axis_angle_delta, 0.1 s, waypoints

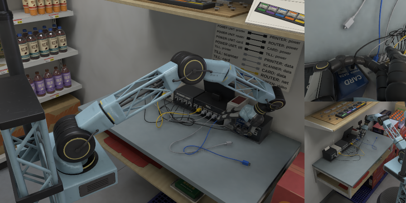R 870 -75 50, -14 50 -85, -36 77 52, 0, tips 0 -14 160, 30 95 176, 0 7 162, -30 95 176. Base. Camera -126 -818 851, 47 73 -49, 85 -53 2

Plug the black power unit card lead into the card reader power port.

position: -0.2 0.0 0.2; rotation: -0.14 -0.09 0.99 0.4; gripper: 2.4; thumb: 0.0 -1.1 -0.2; index: 0.0 2.7 -1.7; middle: 0.0 1.7 -0.2; ring: 0.0 2.8 -1.8
base: 0.0 0.0 0.1
